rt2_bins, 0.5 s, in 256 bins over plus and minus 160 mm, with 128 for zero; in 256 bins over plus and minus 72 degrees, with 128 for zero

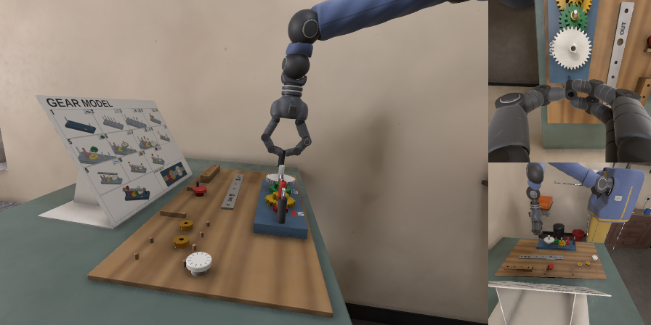R 445 -769 126, 5 2 -100, 100 -9 4, 7, tips 0 -17 158, 15 13 160, -15 12 159. Base. Camera 543 -32 272, 3 -97 -24, -100 -4 6

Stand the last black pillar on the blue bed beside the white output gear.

0 128 128 91 128 128 128 255 128 128 128 128 128 128 128 128 128 128 128 128
